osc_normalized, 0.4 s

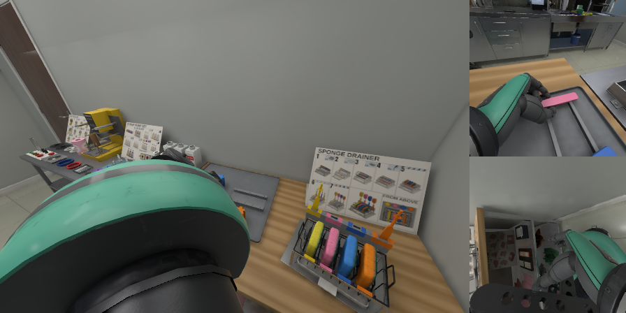R 73 -222 701, 55 83 -9, 57 -45 -69, 96, tips 15 -12 123, 21 106 124, 4 106 125, -13 107 122, -28 104 102. L 69 721 821, -39 50 -77, 79 61 0, 12, tips 16 -28 124, 15 -66 126, 6 -43 74, -10 -40 66, -22 -39 60. Base. Head 63 28. Camera 60 81 1421, 38 79 -49, 89 -45 -4

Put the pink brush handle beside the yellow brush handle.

[0.000, 0.000, 0.000, 0.000, 0.000, 0.000, -1.00, 0.000, 0.000, 0.000, 0.000, 0.000, 0.000, 0.000, 0.000, 0.000, 0.000, 0.000, 0.000, 0.000, 0.000, 0.000, 0.004, -0.002, -0.008, 0.000, 0.000, 0.000, 0.77, 0.000, 0.000, 0.000, 0.000, 0.000, 0.000, 0.000, 0.000, 0.000, 0.000, 0.000, 0.000, 0.000, 0.000, 0.000, 0.000, 0.000, 0.000, 0.000, 0.000]
